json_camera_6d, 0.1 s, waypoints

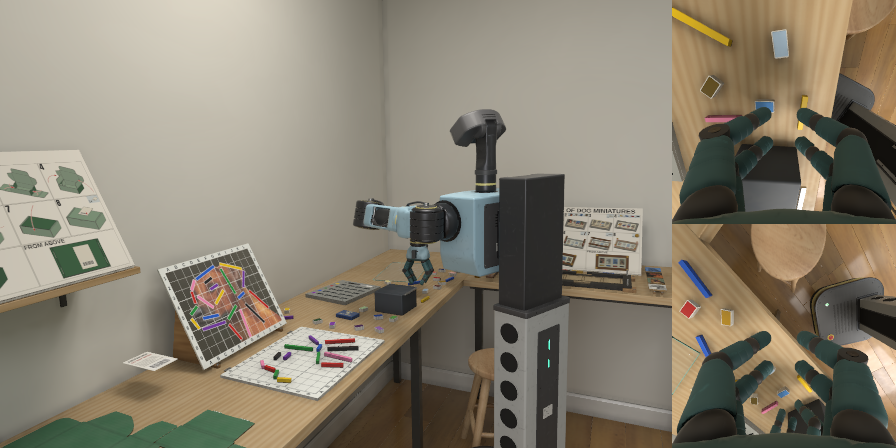R 464 154 1985, 4 99 15, 36 13 -93, 26, tips 19 -21 131, 19 21 132, -19 20 131, -19 -20 131. L 312 212 1910, 4 99 16, 87 5 -50, 25, tips 18 21 131, 19 -21 131, -19 -20 131, -19 21 131. Base. Camera 585, -4 -99 -15
{"right": {"position": [0.464, 0.154, 1.985], "rotation": [0.934, -0.086, 0.347, 0.355, 0.126, -0.926], "gripper": 0.026, "thumb": [0.019, -0.021, 0.131], "index": [0.019, 0.021, 0.132], "middle": [-0.019, 0.020, 0.131], "ring": [-0.019, -0.020, 0.131]}, "left": {"position": [0.312, 0.212, 1.910], "rotation": [0.499, -0.152, 0.853, 0.866, 0.047, -0.498], "gripper": 0.025, "thumb": [0.018, 0.021, 0.131], "index": [0.019, -0.021, 0.131], "middle": [-0.019, -0.020, 0.131], "ring": [-0.019, 0.021, 0.131]}, "base": [0.000, 0.000, 0.000]}

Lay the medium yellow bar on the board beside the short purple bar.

{"right": {"position": [0.463, 0.154, 1.985], "rotation": [0.934, -0.083, 0.347, 0.356, 0.129, -0.926], "gripper": 0.026, "thumb": [0.019, -0.021, 0.131], "index": [0.019, 0.021, 0.131], "middle": [-0.019, 0.020, 0.131], "ring": [-0.019, -0.020, 0.131]}, "left": {"position": [0.332, 0.256, 1.889], "rotation": [0.546, -0.147, 0.825, 0.837, 0.047, -0.545], "gripper": 0.026, "thumb": [0.018, 0.021, 0.131], "index": [0.019, -0.021, 0.131], "middle": [-0.019, -0.021, 0.131], "ring": [-0.019, 0.021, 0.131]}, "base": [0.000, 0.000, 0.000]}
